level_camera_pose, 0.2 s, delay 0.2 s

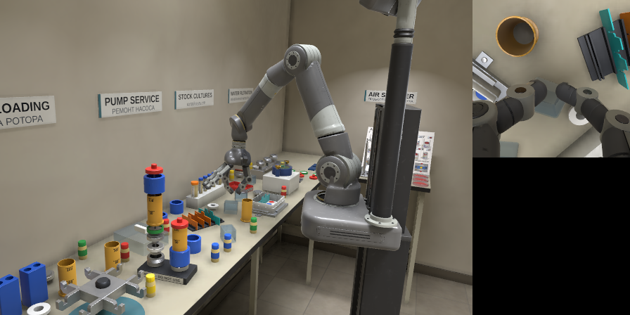R 10 470 1487, -6 99 -12, -96 -8 -25, 9, tips 0 -17 175, 30 124 157, 0 15 178, -30 124 157. Base. Camera 595, 1 22 98, 100 -3 0
R502618622494599488404492475009t500500500i500500500m500500500r500500500 B500500500

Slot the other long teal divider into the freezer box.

R483622607499599486423491437009
